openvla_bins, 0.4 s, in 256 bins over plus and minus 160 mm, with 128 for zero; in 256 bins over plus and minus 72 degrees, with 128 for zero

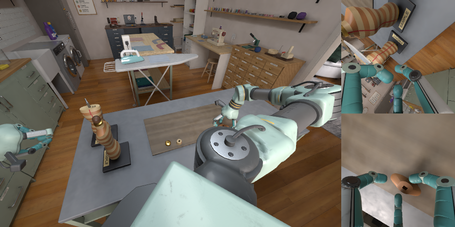R 305 75 767, -24 75 61, 94 3 33, 51, tips 0 -34 135, 29 17 134, -29 17 134. L -424 90 428, 10 14 98, -12 98 -13, 9, tips 0 0 147, 17 -9 108, -16 -10 108. Base. Head -59 42. Camera 597, 0 -74 -67

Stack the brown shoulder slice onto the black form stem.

128 132 132 128 128 128 92 128 128 128 128 128 128 128 128 128 128 128 128 128 128 128 17 128 128 128 128 128 128 128 128 128 128 128 128 128 128
